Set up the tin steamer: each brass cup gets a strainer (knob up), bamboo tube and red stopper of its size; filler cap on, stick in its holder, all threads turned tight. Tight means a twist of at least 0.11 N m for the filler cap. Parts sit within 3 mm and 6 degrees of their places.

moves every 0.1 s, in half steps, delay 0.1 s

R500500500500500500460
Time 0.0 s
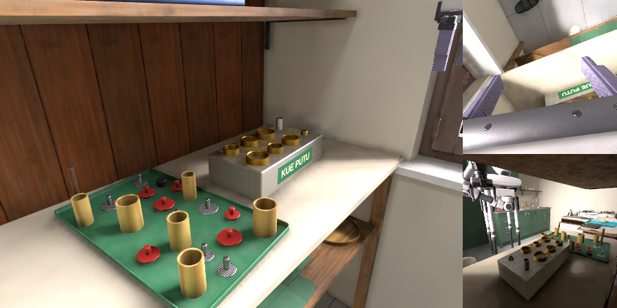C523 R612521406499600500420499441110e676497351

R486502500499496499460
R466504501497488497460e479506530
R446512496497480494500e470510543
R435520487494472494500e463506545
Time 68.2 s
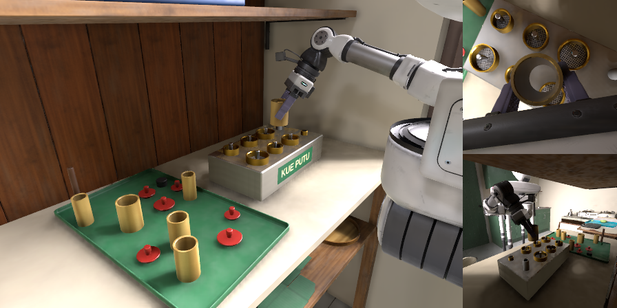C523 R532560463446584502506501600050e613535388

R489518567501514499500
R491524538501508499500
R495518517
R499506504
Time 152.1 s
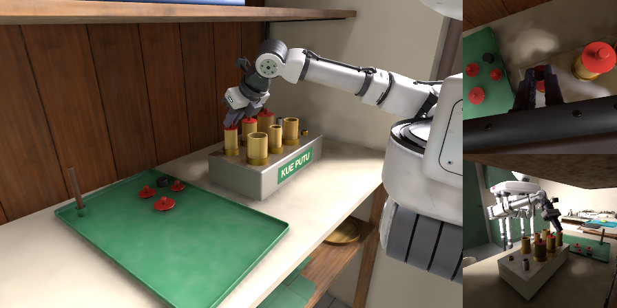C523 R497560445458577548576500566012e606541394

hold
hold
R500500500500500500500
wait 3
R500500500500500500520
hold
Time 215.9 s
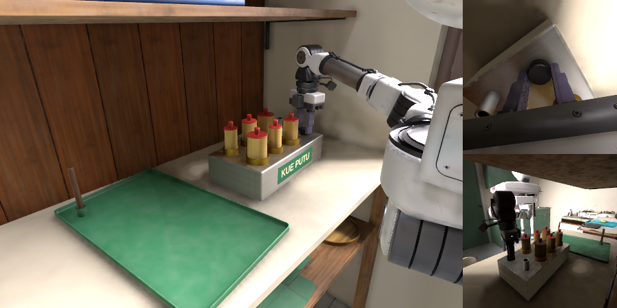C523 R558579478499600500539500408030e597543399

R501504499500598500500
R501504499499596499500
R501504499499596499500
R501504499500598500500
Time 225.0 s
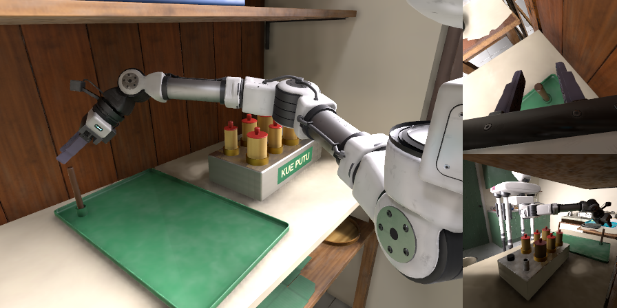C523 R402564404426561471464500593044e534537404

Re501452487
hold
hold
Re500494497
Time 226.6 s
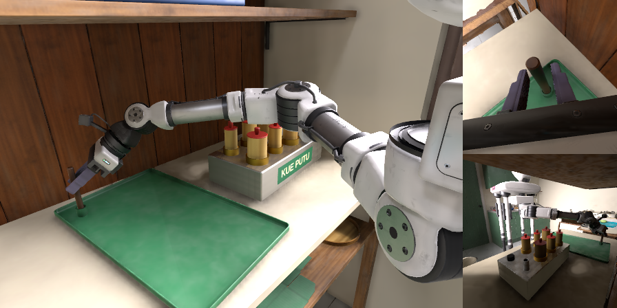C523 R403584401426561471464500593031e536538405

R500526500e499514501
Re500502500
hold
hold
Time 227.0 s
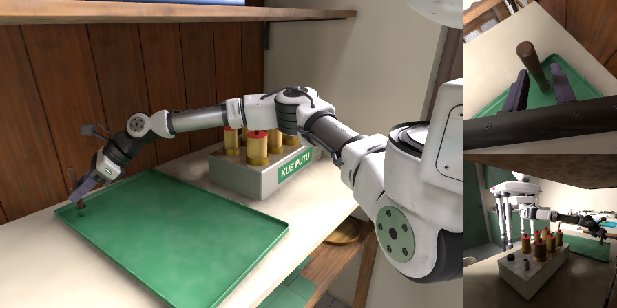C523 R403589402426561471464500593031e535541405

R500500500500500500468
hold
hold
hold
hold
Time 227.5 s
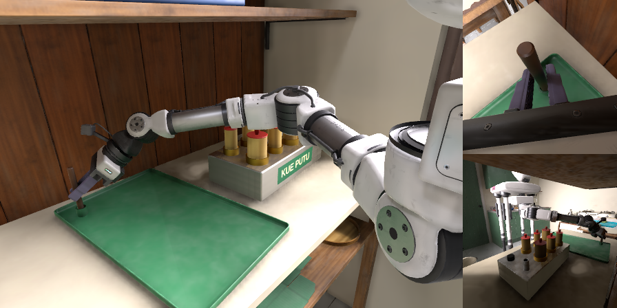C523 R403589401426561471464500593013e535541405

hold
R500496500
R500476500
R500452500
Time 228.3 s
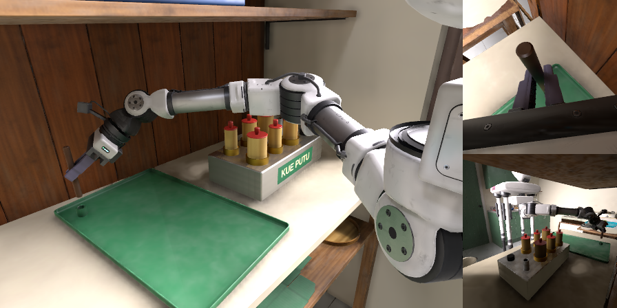C523 R405574401426561472464500593012e537534404

R581464500499508501500
R596468501500508500500
R605472503500510500500
R605474506499512499500e610474486
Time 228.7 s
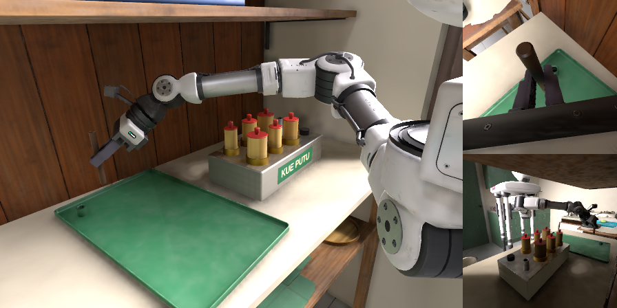C523 R424566401424560476470499595012e555524404

R605474512499514499500e608480479
R605476515500514500500e607480472
R605474520500514500500e604478464
R604474525500516500500
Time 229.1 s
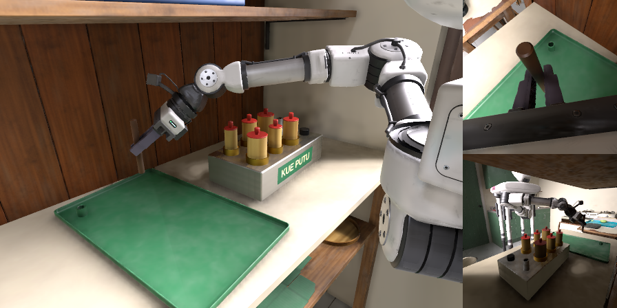C523 R447561404422560485480500598012e579518399

R602474529499518499500
R600472535499518499500
R600472540500518500500
R599472544500518500500e583522457
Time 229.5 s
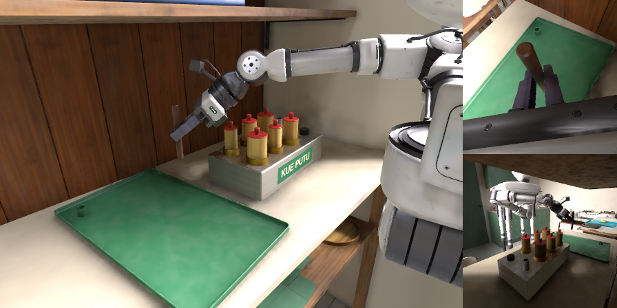C523 R469554410421561495494500600012e600515389

R594470549500518500500e574524457
R593472553500518500500e561512453
R592472557500520500500
R589474563500520500500
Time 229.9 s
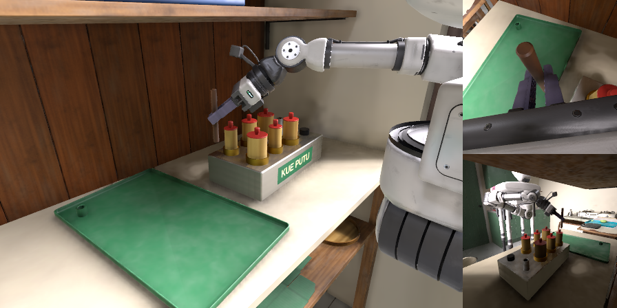C523 R490548421421560506508500600012e616518379

R585478567500520500500
R584484572500520500500e528506471
R582486576500518500500e521506478
R580490579500518500500e514508486
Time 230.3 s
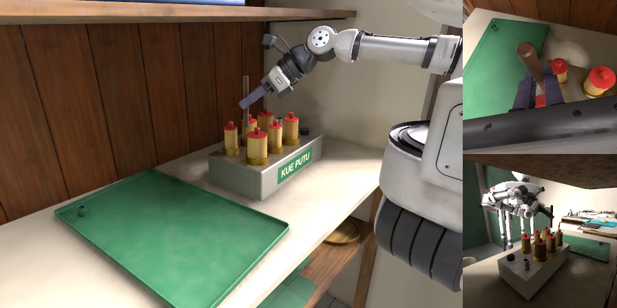C523 R509544436422560518523500597012e624520371

R575496583500518500500e508510494
R573498586500518500500e503510503
R568500588500516500500e497512511
R564506589500516500500e492514517
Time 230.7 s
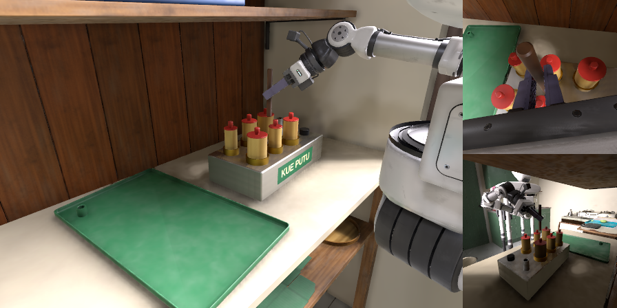C523 R525543454425560528535500594012e626522369

R561512592500514500500e486518526
R557516593501514499500e482518530
R551524588501512499500e480520533
R543532580500510500500e478524534
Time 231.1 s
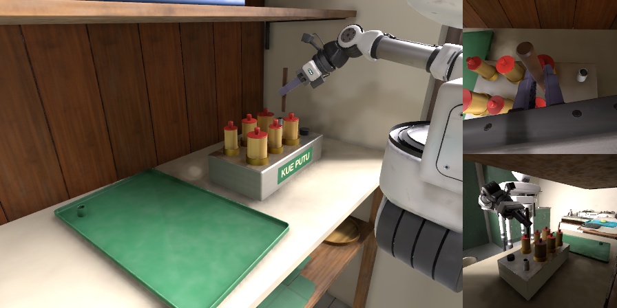C523 R538546474429561535544500590012e624526375

R530536556500508500500
R516534532
R507520513
hold
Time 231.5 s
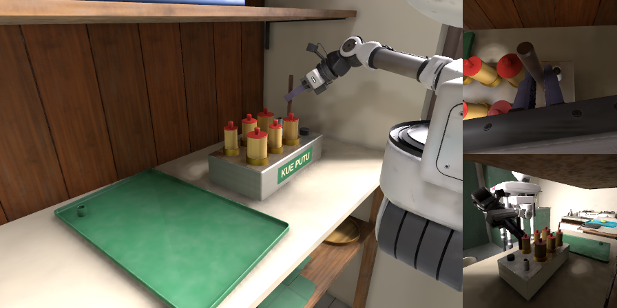C523 R544553485430561538548501588012e621532380

hold
hold
R488500519
R475500537
R471500542
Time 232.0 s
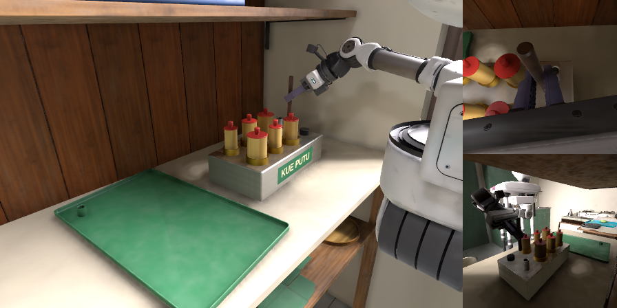C523 R543553486430560538548500588012e619532382

R475498537
R482498527
R489502517
R495506509
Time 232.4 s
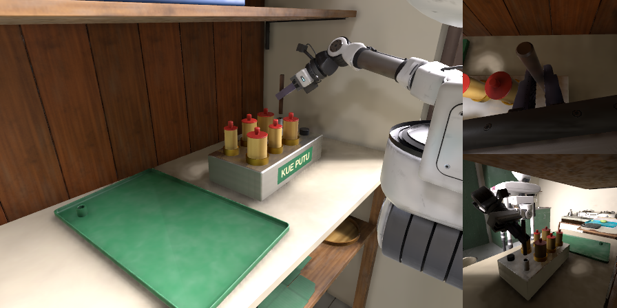C523 R538553494430561538548500588012e611533389

R499510504
R500514500
R500518500e504502496
R500526500
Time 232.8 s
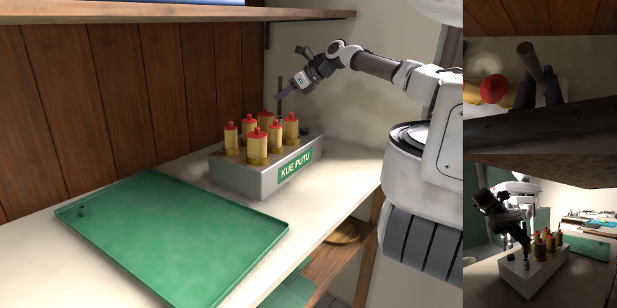C523 R537555495430561538548500588012e610535390

R500534500
R500536500
R499540501
R500532500
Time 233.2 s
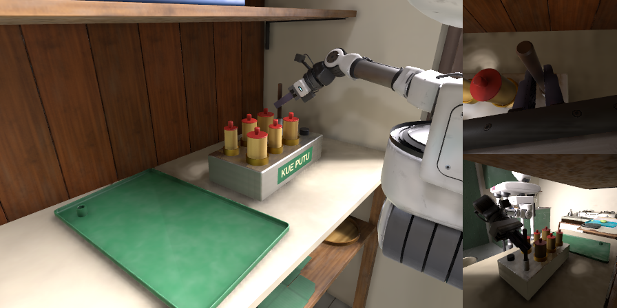C523 R537562495430561538548500588012e612537389

R500528500
R500518500
hold
hold
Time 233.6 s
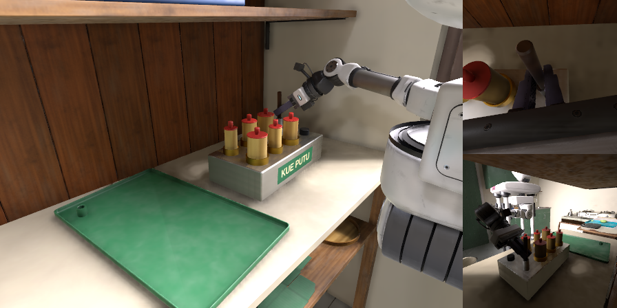C523 R537567495430560538548500588012e612541390

R500502500500500500520
hold
hold
hold
hold
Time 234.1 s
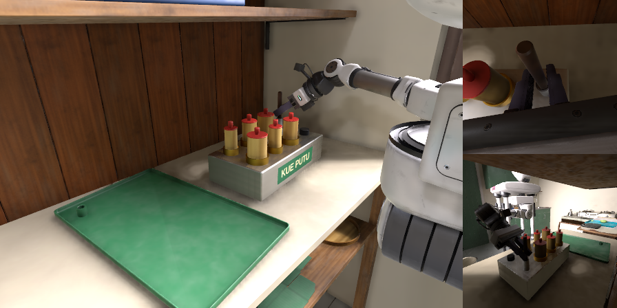C523 R537568495430560538548500588026e613541389

hold
R511494494
R529488484
R543472464500498500500e536480468
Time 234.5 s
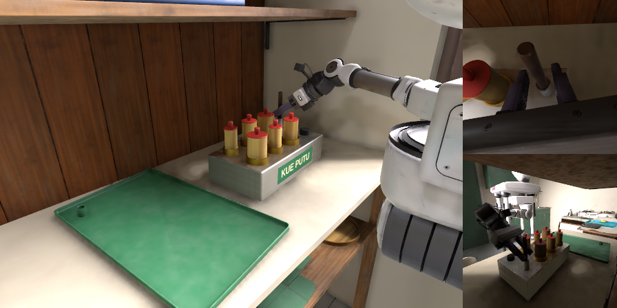C523 R538567495430560538548500588032e613541389

R547454442500494500500
R537440424500486500500
R524436415500474500500
R515434412500466500500e523484470
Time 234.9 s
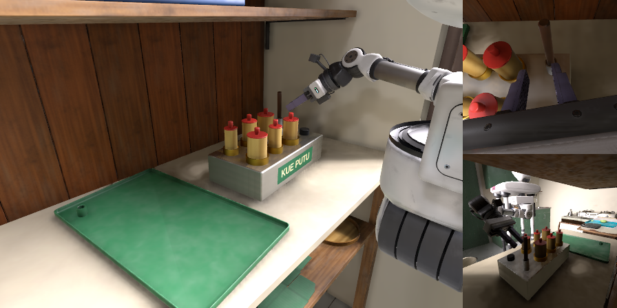C523 R547558483428560535544500590032e622537380

R512434412500466500500e519478471
R511442425499474499500e515482476
R507458446497484500500e511490483
R504476467
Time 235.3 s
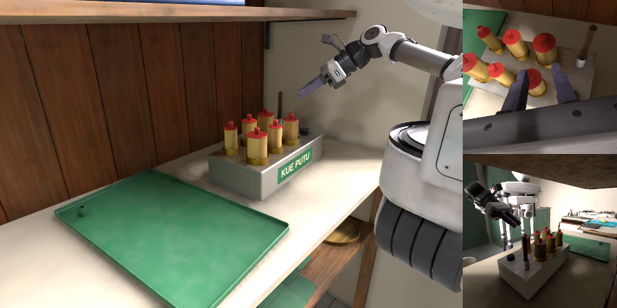C523 R550545465423561519523499597032e627533373

R501490487
R500496497
hold
hold
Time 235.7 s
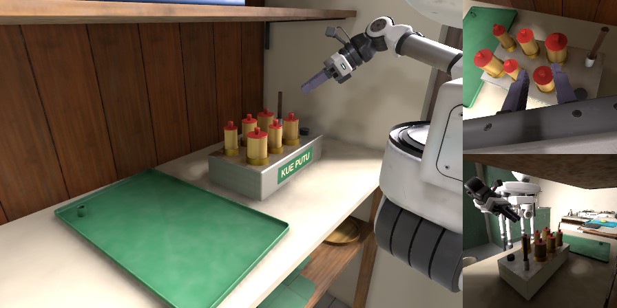C523 R551541461422561516520500598032e628532371

hold
hold
hold
hold
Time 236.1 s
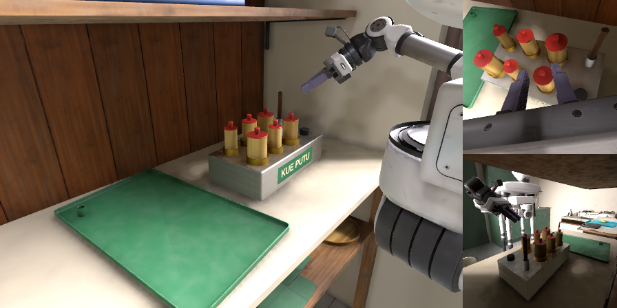C523 R551541461422561516520501598032e628532371

hold
hold
hold
hold
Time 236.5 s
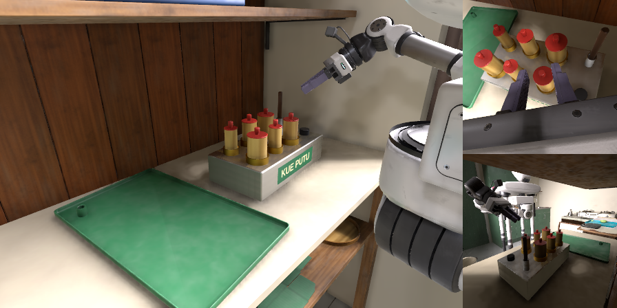C523 R551541461422561516520501598032e628532371

done
